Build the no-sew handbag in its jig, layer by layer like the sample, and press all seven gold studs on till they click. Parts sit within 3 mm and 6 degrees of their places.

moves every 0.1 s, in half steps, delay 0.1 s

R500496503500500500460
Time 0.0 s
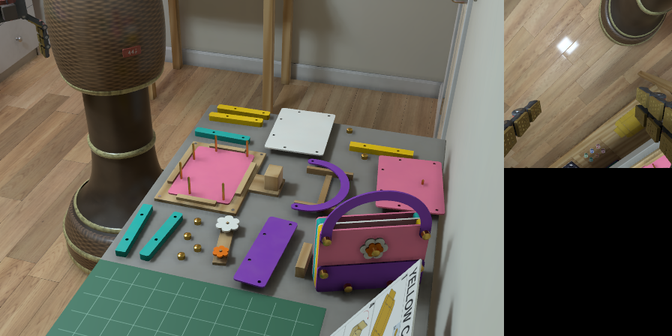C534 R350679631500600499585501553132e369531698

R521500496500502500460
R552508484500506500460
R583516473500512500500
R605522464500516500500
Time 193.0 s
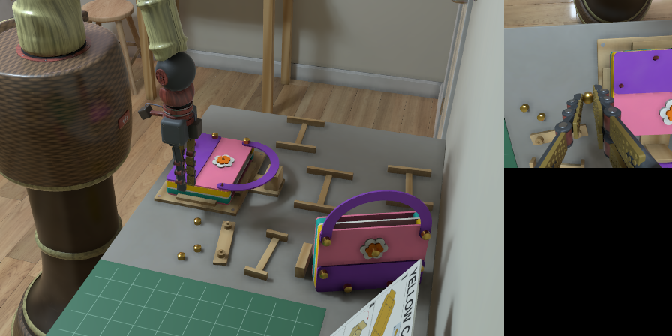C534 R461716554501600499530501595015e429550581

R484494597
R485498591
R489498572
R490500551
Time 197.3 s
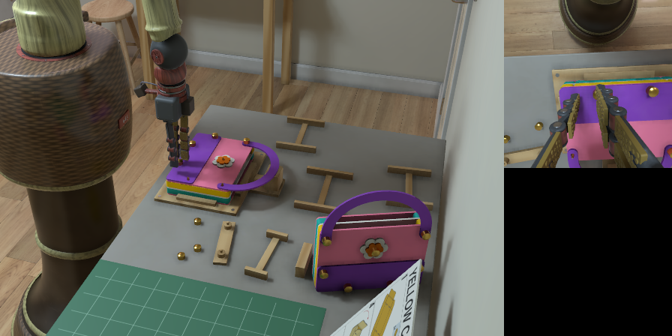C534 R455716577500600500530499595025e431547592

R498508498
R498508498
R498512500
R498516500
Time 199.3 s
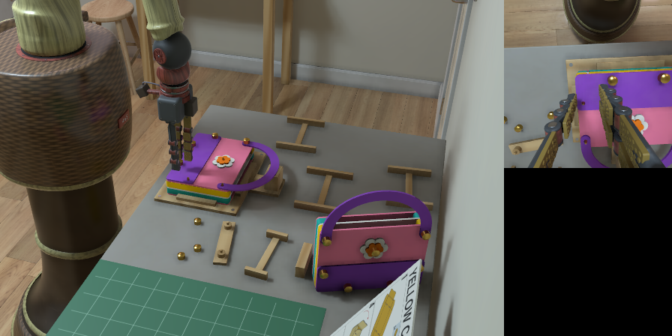C534 R459712567500600500529500596034e429545589

R533514413
R530520418
R524526431
R519528447496500499500
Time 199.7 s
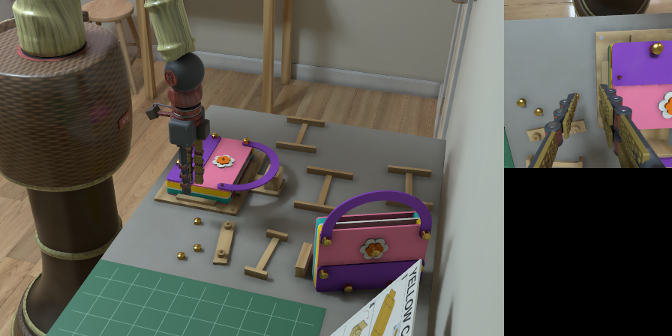C534 R466716549499600500529500596034e432551579

R510526469
R504516489
R498506500
hold
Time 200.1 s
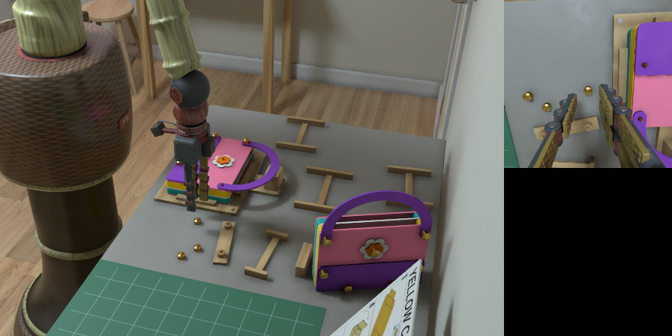C534 R468722542500600499529501596034e434558574

hold
R500496502
hold
hold
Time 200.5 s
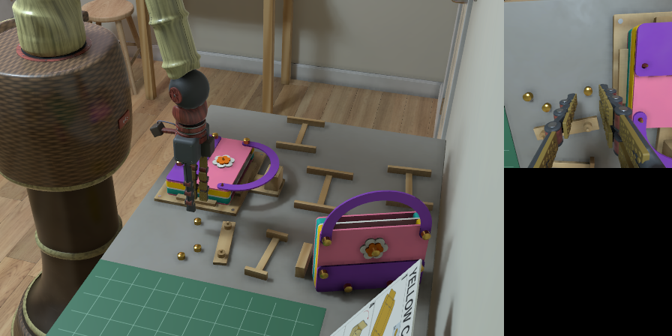C534 R468722542500600499529501596034e434558574

hold
R499496504
hold
hold
hold
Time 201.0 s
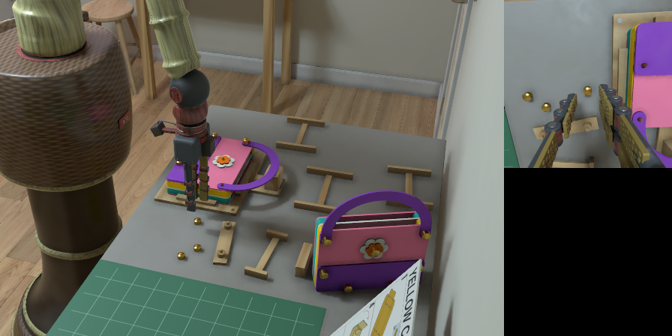C534 R468722543500600499529501596034e435558574

R502514500502500500500
R506532499
R504544499502500500500
R502546500
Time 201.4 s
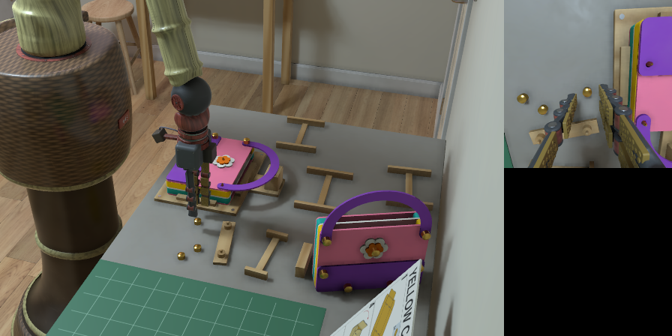C534 R469727542500600500529500596034e436561572

R498536500
R498522502
R498508502
hold
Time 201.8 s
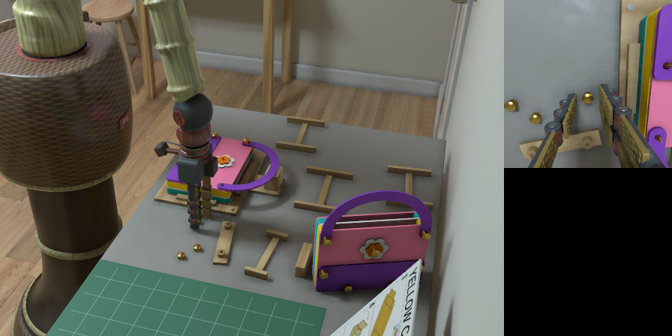C534 R469734542500600500529500596034e439568569

hold
R498496502500500500466
hold
hold
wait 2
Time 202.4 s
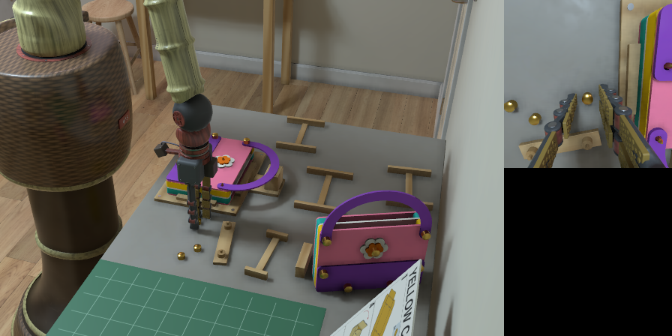C534 R469734542500600500529500596034e439568569

hold
hold
hold
hold
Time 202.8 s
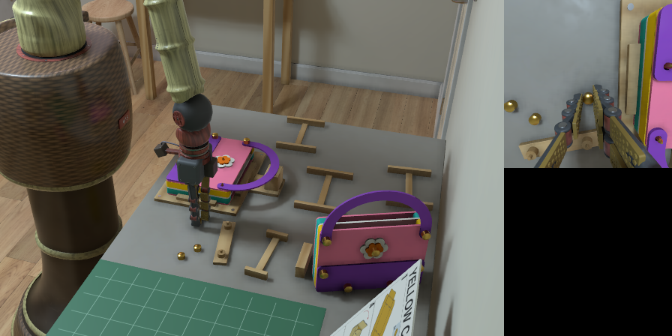C534 R469734542500600500529500596016e439568569

hold
hold
hold
R498492502
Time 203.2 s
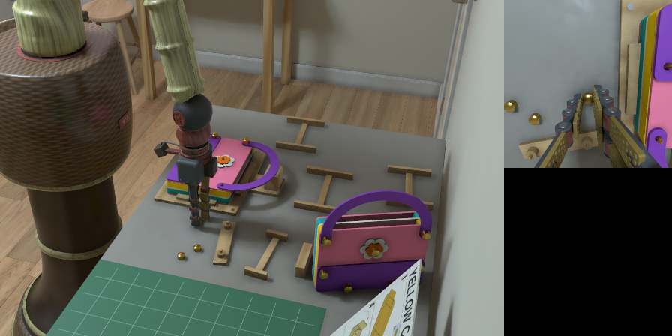C534 R469734542500600500529500596015e439568569

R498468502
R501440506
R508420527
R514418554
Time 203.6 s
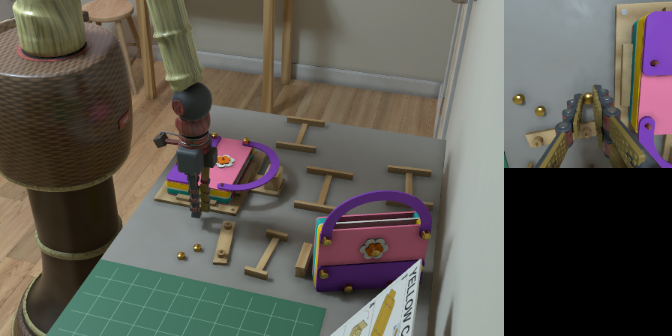C534 R470726543500600500529500596015e437563571

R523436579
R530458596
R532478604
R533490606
